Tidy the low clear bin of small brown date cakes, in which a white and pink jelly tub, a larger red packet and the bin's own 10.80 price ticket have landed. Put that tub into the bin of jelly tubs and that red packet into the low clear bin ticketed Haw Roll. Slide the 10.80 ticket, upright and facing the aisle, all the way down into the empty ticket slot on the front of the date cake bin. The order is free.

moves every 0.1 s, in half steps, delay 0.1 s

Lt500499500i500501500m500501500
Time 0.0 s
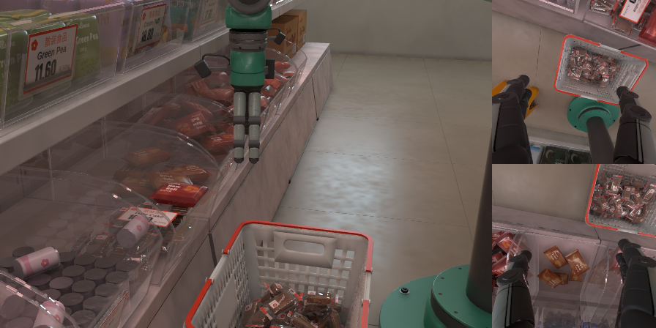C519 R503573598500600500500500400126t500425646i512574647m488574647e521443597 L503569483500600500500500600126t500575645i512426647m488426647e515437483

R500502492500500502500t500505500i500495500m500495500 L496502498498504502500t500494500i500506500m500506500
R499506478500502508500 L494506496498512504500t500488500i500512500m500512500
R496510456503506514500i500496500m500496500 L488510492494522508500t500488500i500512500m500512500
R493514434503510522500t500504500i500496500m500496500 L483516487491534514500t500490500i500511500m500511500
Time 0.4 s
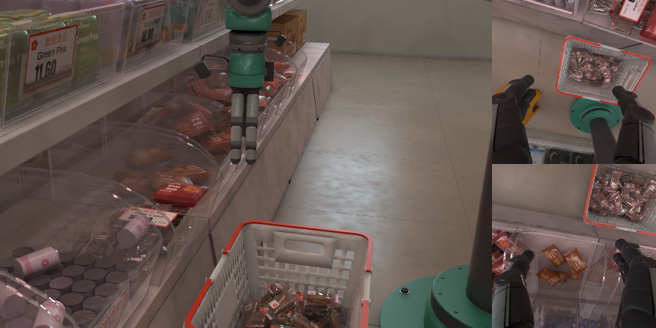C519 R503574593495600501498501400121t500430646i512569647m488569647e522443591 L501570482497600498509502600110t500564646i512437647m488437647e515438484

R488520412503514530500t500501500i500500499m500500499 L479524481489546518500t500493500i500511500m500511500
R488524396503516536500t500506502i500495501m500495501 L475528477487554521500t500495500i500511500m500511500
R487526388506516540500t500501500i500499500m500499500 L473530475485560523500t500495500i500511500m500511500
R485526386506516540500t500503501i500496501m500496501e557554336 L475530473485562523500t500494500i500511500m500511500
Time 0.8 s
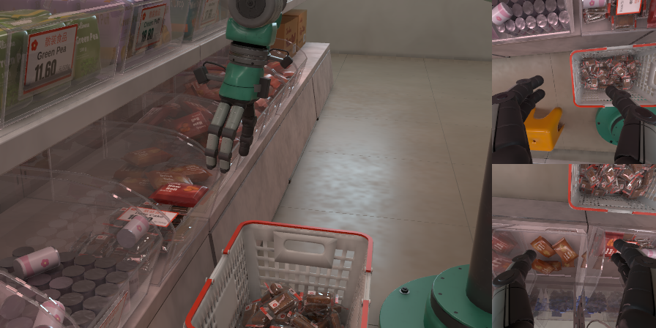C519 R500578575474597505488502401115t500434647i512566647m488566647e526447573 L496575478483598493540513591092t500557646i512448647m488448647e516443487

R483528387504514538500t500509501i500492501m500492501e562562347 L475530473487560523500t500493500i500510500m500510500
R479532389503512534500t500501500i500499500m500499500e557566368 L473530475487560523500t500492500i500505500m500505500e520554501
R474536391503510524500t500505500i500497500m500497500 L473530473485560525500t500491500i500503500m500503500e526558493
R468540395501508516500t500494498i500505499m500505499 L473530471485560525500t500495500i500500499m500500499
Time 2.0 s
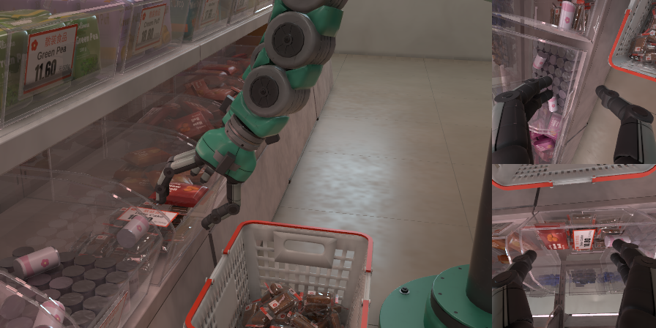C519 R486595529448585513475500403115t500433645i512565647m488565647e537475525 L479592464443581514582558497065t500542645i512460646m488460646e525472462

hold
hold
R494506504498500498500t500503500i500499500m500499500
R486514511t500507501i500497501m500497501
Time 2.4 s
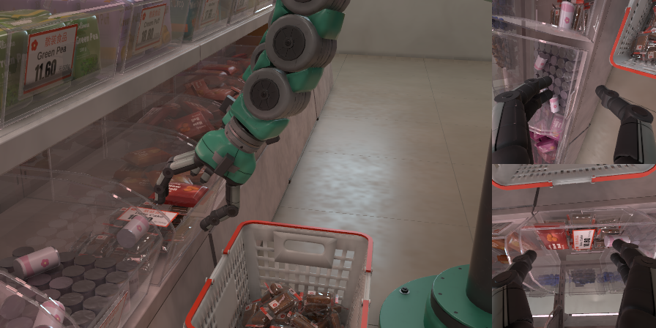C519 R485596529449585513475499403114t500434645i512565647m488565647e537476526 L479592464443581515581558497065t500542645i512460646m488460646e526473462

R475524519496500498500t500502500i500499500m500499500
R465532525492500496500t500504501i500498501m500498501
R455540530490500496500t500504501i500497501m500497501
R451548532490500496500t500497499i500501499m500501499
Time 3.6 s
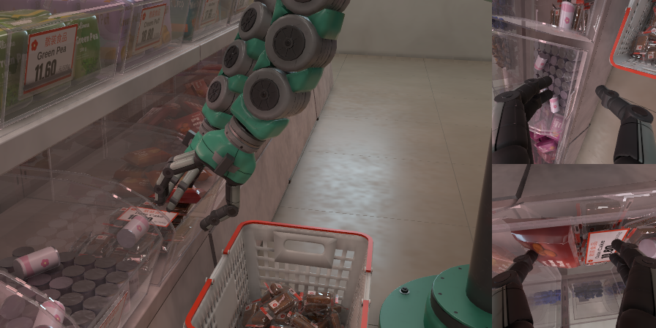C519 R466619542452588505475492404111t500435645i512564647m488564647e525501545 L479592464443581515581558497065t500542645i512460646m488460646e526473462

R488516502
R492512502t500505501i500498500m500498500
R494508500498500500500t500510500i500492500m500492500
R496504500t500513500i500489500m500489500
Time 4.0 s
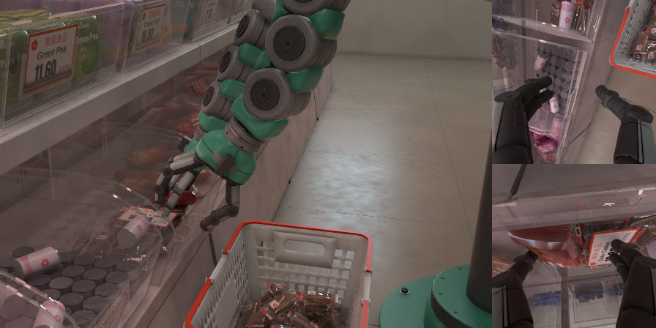C519 R464622543453588505475491404106t500438646i512561647m488561647e525504548 L479592464443581515581558497065t500542645i512460646m488460646e526473462

R496502502i500489500m500489500
Rt500507500i500489500m500489500
R498502502t500505500i500489500m500489500
R498502502t500506500i500489500m500489500
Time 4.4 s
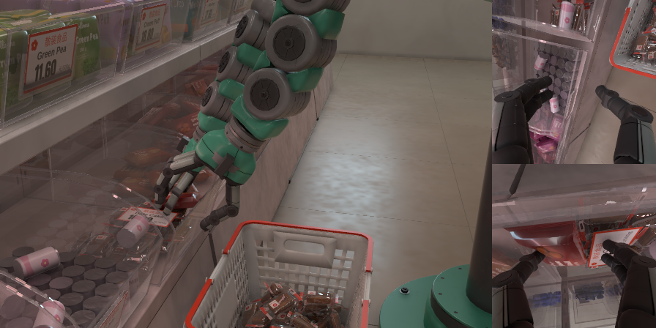C519 R464622543452588504475491404082t500448645i512547647m488547647e525504548 L479592464443581515581558497065t500542645i512460646m488460646e526473462

R496502504t500507500i500488500m500488500
Rt500509500i500488500m500488500
Rt500509500i500488500m500488500
R498502502t500509500i500488500m500488500
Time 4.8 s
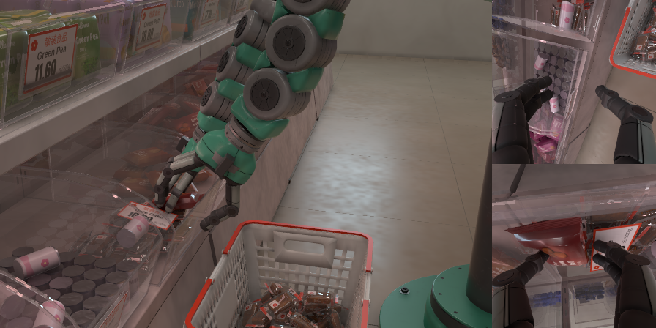C519 R464622544453588505475492404061t500456645i512533647m488533647e524504549 L479592464443581515581558497065t500542645i512460646m488460646e526473462

R496502502t500511501i500488500m500488500
R496502502t500512501i500489500m500489500
R498502502t500512500i500494500m500494500
R498502502t500502499i500498499m500498499
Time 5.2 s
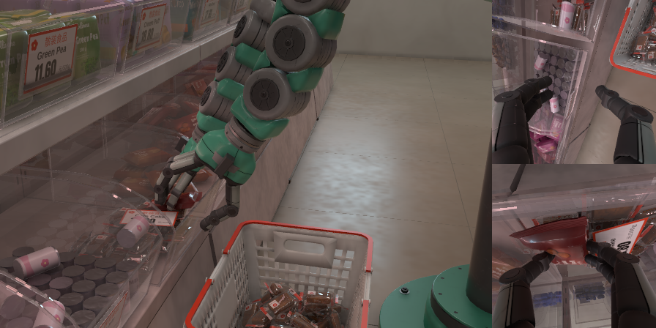C519 R463622545452588505475491404041t500465646i512523647m488523647e524505549 L479592464443581515581558497065t500542645i512460646m488460646e526473462

R498502502t500505498i500494498m500494498
R498502502t500509498i500491498m500491498
R498502502t500511498i500491498m500490498
R496502502
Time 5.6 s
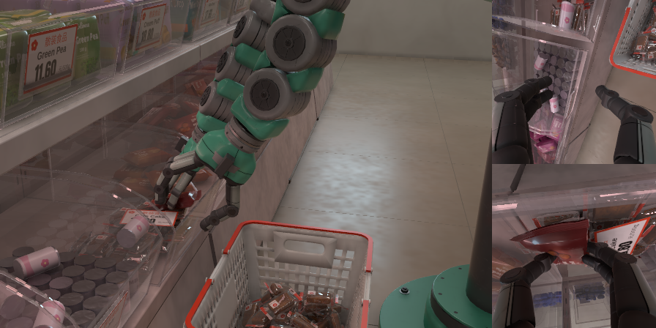C519 R463622545452588504475491404032t500468645i512517646m488518646e524505550 L479592464443581515581558497065t500542645i512460646m488460646e526473462

Rt500508498i500494498m500494498
R498502502t500508499i500494499m500495499
Rm500495499
hold
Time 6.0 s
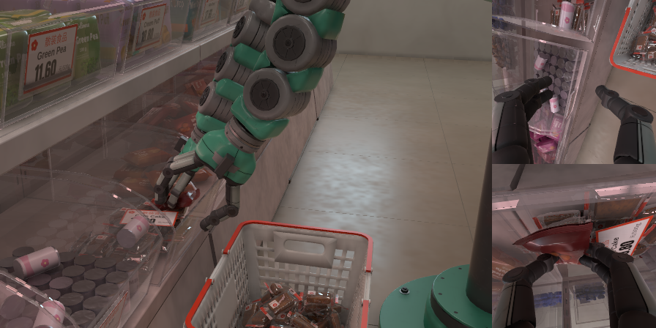C519 R463623546452588504475491404025t500472645i512514646m488514646e524505551 L479592464443581515581558497065t500542645i512460646m488460646e526473462

Rt500507499i500495499m500495499
Ri500495499m500495499
Rt500507499i500494499m500495499
R500500500m500495499
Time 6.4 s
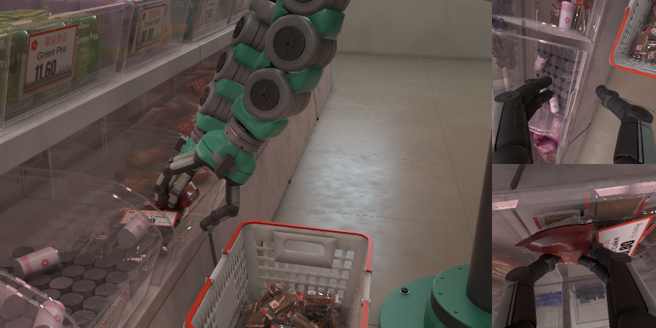C519 R463623546452588504475491404021t500474645i512513646m488512646e524505551 L479592464443581515581558497065t500542645i512460646m488460646e526473462

R500494500t500507499m500495499
R500486500t500506499
R502474500t500504499m500497499
R502462500t500503499i500497499
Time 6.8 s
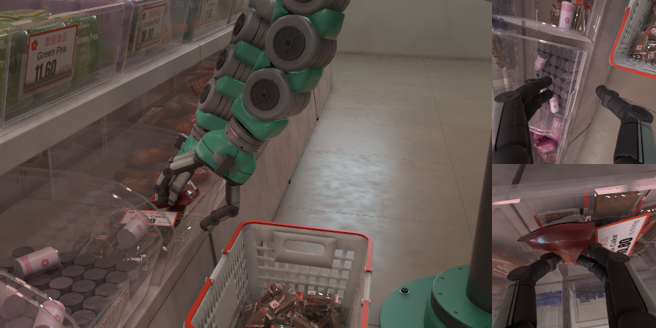C519 R463620546452588504475491404018t500476645i512512646m488510646e523502550 L479592464443581515581558497065t500542645i512460646m488460646e526473462

R506450496t500502500i500498500m500499500e503446480
R512440496t500501500
R524436489502500500500t500501500m500500501
R533436487504500500500e521430473
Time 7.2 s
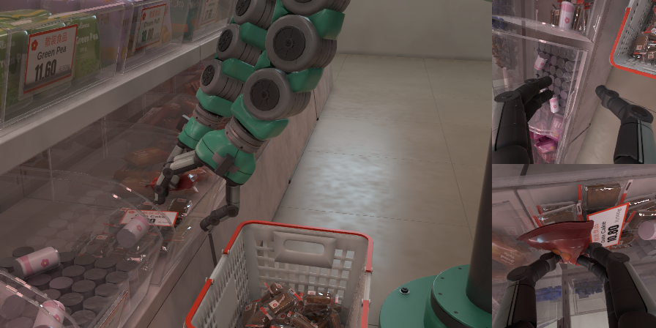C519 R465608545452588504475491404020t500474646i512512647m488511646e526490545 L479592464443581515581558497065t500542645i512460646m488460646e526473462

R551434480506500500500i500498500e525424475
R565436481506502502500t500501500e527422479
R581440485508502504500
R592448494510500504500
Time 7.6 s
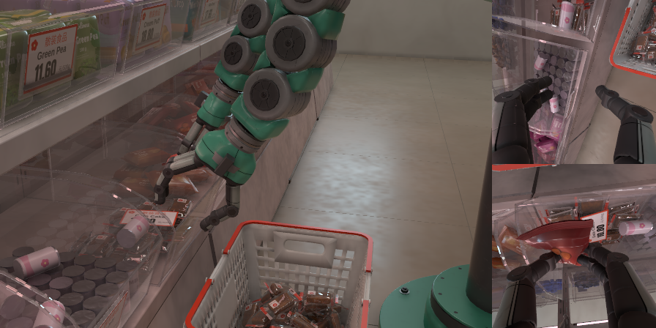C519 R478594541451587507475494403021t500474646i512512647m488511647e533474541 L479592464443581515581558497065t500542645i512460646m488460646e526473461

R590458502510500504500
R580472509510502502500
R558484510508502502500
R538492510
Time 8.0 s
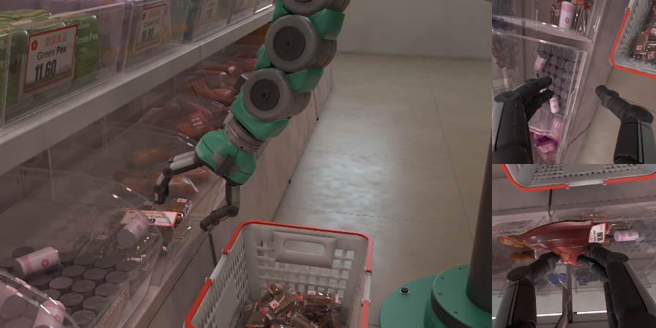C519 R495587541449585512475498403021t500473646i512512647m488511647e539466540 L479592464443581515581558497065t500542645i512460646m488460646e526473461

R518496507
R504498504
hold
R500500500502500500500
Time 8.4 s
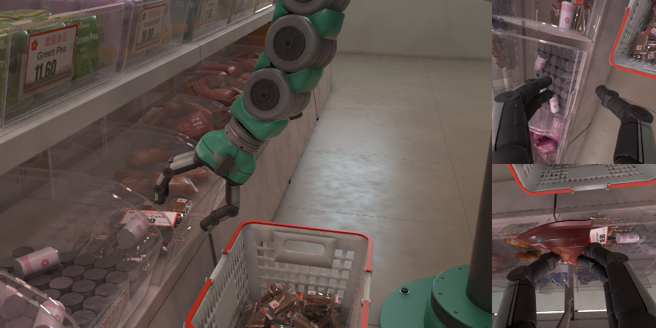C519 R497587542449585513475499403021t500473646i512512647m488511647e539465541 L479592464443581515581558497065t500542645i512460646m488460646e526473462

hold
hold
hold
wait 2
R503500516
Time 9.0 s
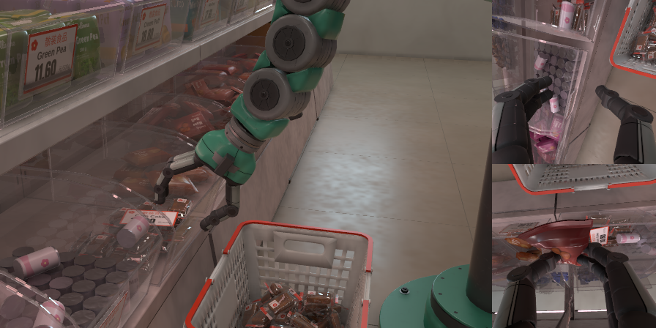C519 R497587542449585513475500403021t500473646i512512647m488511647e539465540 L479592464443581515581558497065t500542645i512460646m488460646e526473462

R505500536
R511500566
R516500591500500498500e485500613
R523500615
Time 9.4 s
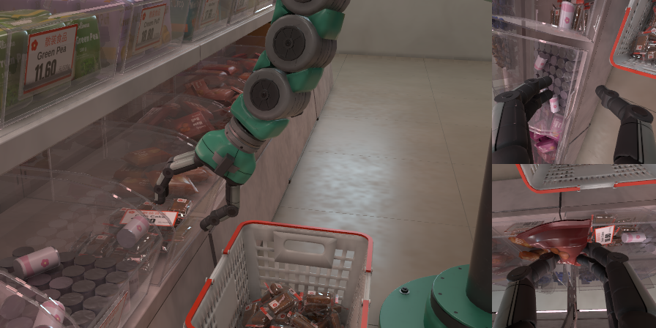C519 R499587553449585513475500403021t500473646i512512647m488511647e537465555 L479592464443581515581558497065t500542645i512460646m488460646e526473462

R523500629
R525502633500498498500
R523502631e503508668
R523502629e517510669 L500500506
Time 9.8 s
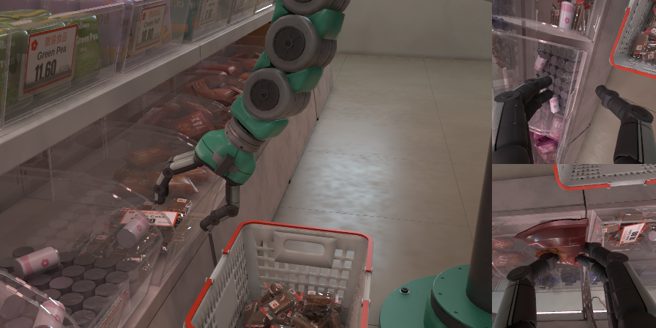C519 R504587580449585512476500403021t500473646i512512647m488511647e535466591 L479592464443581515581558497065t500542645i512460646m488460646e526473461

R521500627500500498500e524508659 L501500514
R523500625e528504649 L503500524498502498500
R523500627500498498500e532502643 L505500536
R523500631e540500640 L506498548498502498500e488494557
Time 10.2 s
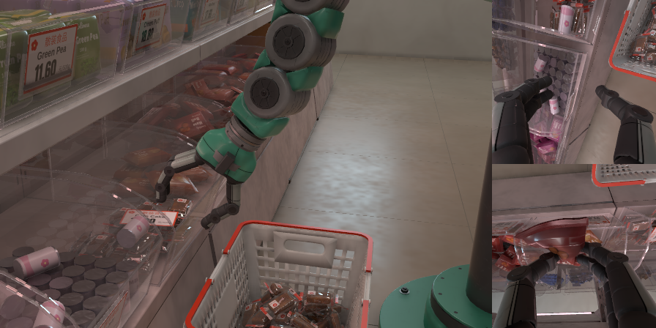C519 R509587607450586512477500403021t500473646i512512647m488511647e541467624 L480592468444581515582557496065t500542645i512460646m488460646e525472468

R524500635e548498638 L506498560498504498500e487494569
R519502633500500498500e549496626 L509498566496504498500
R511504632e547496610 L509498566496504498500
R495512618500498496500e531500583 L507498562496504498500
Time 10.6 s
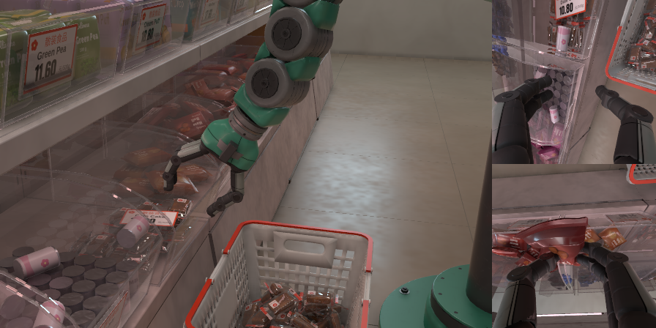C519 R513587636451586511477500403021t500473646i512512647m488511647e552467651 L482591480445582514582556492065t500542645i512460646m488460646e524472484

R474520607e510506552 L502500560498504498500i500501500m500501500
R452528592500500496500 L492504554498504498500t500499500
R435536577 L480510545496504496500t500493500i500505500m500505500
R428544563500502496500 L467516533t500497500i500503500m500503500
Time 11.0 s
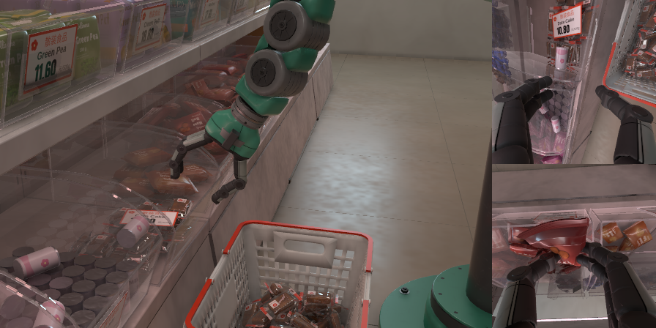C519 R508591656452587510479500402021t500473646i512512647m488511647e552469658 L482592492446583514583555489065t500542645i512460646m488460646e525472493

R432554549 L455522524498504498500t500496500i500504500m500504500
R443560530 L445524518498504498500t500489498i500509499m500509499
R453562516502500500500 L445526516498504498500t500499500i500501500m500501500
R464558505 L447524516498504498500t500503500i500498500m500498500
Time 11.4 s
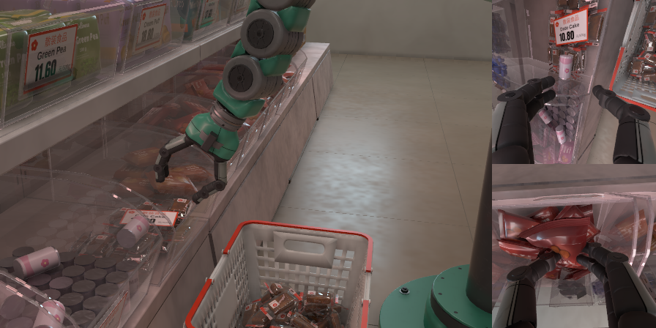C519 R494604668455589510478500402021t500473646i512512647m488511647e536482655 L471597498449585513584553485048t500533645i512467646m488467646e519476489

R476554499 L452522512498504498500t500506501
R484544497 L464516507
R490530496 L476510505
R498522496 L486504505498500500500
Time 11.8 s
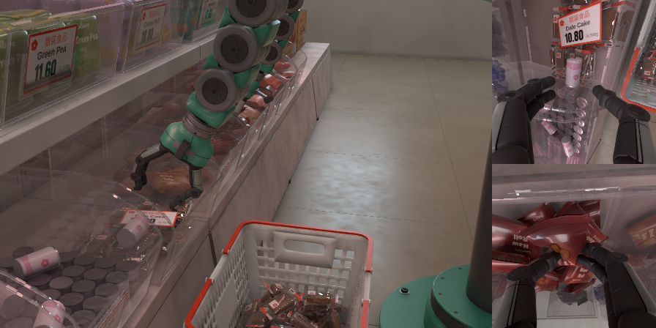C519 R489615669455589510478500402021t500473646i512512647m488511647e534492653 L462601500450586513584552483057t500538645i512464646m488464646e514481487

R500514498
R498508500
hold
hold
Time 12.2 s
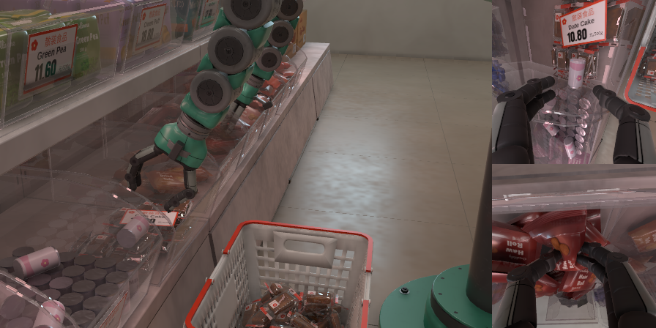C519 R489618669455588511478500402021t500473646i512512647m488511647e534495652 L461601501450586513584551483057t500538645i512464646m488464646e513481487

hold
hold
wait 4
L500502500
Rt500499499i500503500m500503500 L496506500500502500500
